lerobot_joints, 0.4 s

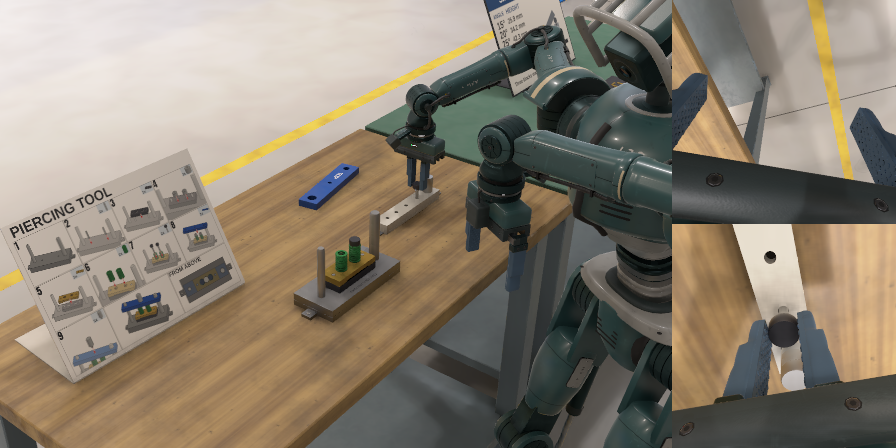R joints 82 121 -103 115 -95 70 -36, 184 -556 66, 0 -1 -100, 50 -86 1, 22. L joints 127 34 -107 107 -60 87 -113, 400 116 299, 0 0 -100, 0 100 0, 110. Torso joints 465. Base. Camera 1055 1103 1052, -32 -80 -51, -93 37 0
{"right_j1.pos": 81.9, "right_j2.pos": 121.4, "right_j3.pos": -102.8, "right_j4.pos": 114.7, "right_j5.pos": -94.9, "right_j6.pos": 70.2, "right_j7.pos": -36.5, "right_grip.pos": 20, "left_j1.pos": 126.6, "left_j2.pos": 34.0, "left_j3.pos": -106.9, "left_j4.pos": 106.7, "left_j5.pos": -60.1, "left_j6.pos": 86.5, "left_j7.pos": -112.6, "left_grip.pos": 100, "t1.pos": 465.1, "forward.pos": 0.0, "left.pos": 0.0, "turn_left.pos": 0.0}

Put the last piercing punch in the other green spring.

{"right_j1.pos": 81.6, "right_j2.pos": 122.3, "right_j3.pos": -99.8, "right_j4.pos": 115.7, "right_j5.pos": -93.6, "right_j6.pos": 72.7, "right_j7.pos": -36.6, "right_grip.pos": 0, "left_j1.pos": 126.6, "left_j2.pos": 34.1, "left_j3.pos": -106.9, "left_j4.pos": 106.8, "left_j5.pos": -60.1, "left_j6.pos": 86.5, "left_j7.pos": -112.6, "left_grip.pos": 100, "t1.pos": 465.1, "forward.pos": 0.0, "left.pos": 0.0, "turn_left.pos": 0.0}
